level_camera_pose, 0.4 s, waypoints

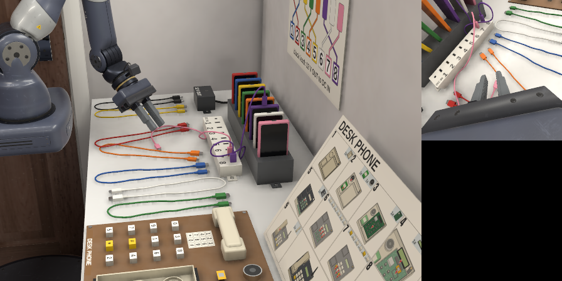R -152 662 1442, 59 71 -38, -55 1 -84, 22. Base. Camera 1535, 0 44 90, 100 1 0
R462666611559571462445501416022 B500500500

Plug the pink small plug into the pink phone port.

R462675613536571439413501451022
